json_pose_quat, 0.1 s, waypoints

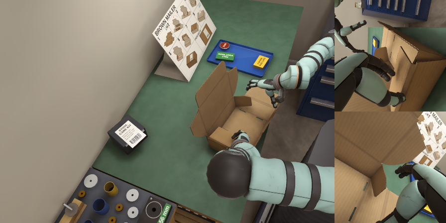R 395 -133 116, 2 6 -100, 96 -29 0, 81, tips 13 -25 95, 18 104 95, 4 104 96. L 410 91 90, 56 -6 -83, 9 100 -1, 35, tips 12 -15 105, 18 -64 105, 3 -63 105. Base. Camera 247 565 996, 41 -43 -81, -83 -54 -13
{"right": {"position": [0.395, -0.133, 0.116], "rotation": [0.018, -0.802, -0.597, -0.026], "gripper": 0.081, "thumb": [0.013, -0.025, 0.095], "index": [0.018, 0.104, 0.095], "middle": [0.004, 0.104, 0.096]}, "left": {"position": [0.410, 0.091, 0.090], "rotation": [0.293, 0.042, 0.955, -0.019], "gripper": 0.035, "thumb": [0.012, -0.015, 0.105], "index": [0.018, -0.064, 0.105], "middle": [0.003, -0.063, 0.105]}, "base": [0.000, 0.000, 0.000]}

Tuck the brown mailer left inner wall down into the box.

{"right": {"position": [0.396, -0.132, 0.120], "rotation": [0.016, -0.801, -0.598, -0.024], "index": [0.017, 0.103, 0.095], "middle": [0.004, 0.104, 0.097]}, "left": {"position": [0.408, 0.082, 0.102], "rotation": [0.247, 0.010, 0.969, -0.004], "thumb": [0.012, -0.016, 0.105], "index": [0.018, -0.063, 0.105], "middle": [0.003, -0.062, 0.104]}}
